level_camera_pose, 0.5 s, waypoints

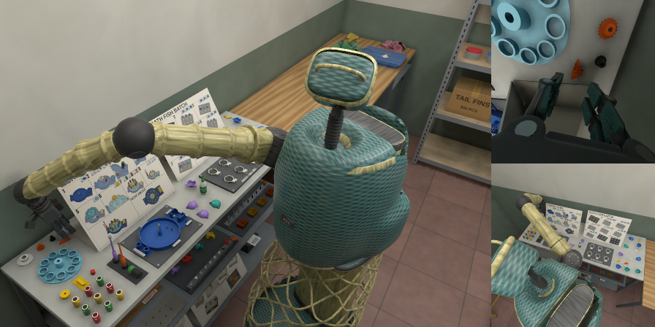R -646 1076 970, 20 96 18, -67 0 74, 46. Camera 1137, 2 61 79, 100 -3 0
R338769493520596518433500574046

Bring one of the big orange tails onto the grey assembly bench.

R339779493521596518435500576038
